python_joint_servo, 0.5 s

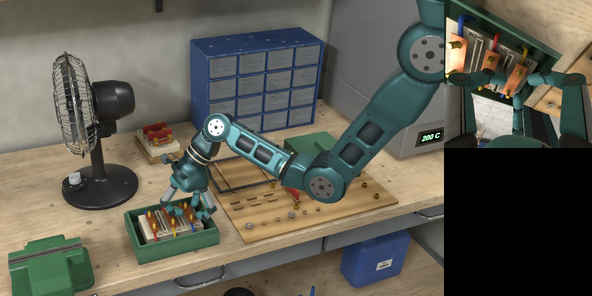R joints -5 18 89 29 -79 133, 520 93 55, 0 0 -100, -60 -80 0, 39, tips 0 -29 137, 23 14 137, -23 13 137. Torso joints 824. Base. Camera -69 836 833, 48 -70 -53, -82 -57 2
arm.servo_j([-0.092, 0.313, 1.545, 0.508, -1.372, 2.330])
arm.gripper.move(0.039)
arm.move_thumb(0.000, -0.029, 0.137)
arm.move_index(0.023, 0.014, 0.137)
arm.move_middle(-0.023, 0.013, 0.137)
torso.move(0.824)
base.move(0.000, 0.000, 0.000)

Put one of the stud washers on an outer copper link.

arm.servo_j([-0.084, 0.313, 1.626, 0.508, -1.448, 2.359])
arm.gripper.move(0.033)
arm.move_thumb(0.000, -0.025, 0.136)
arm.move_index(0.021, 0.012, 0.136)
arm.move_middle(-0.021, 0.013, 0.136)
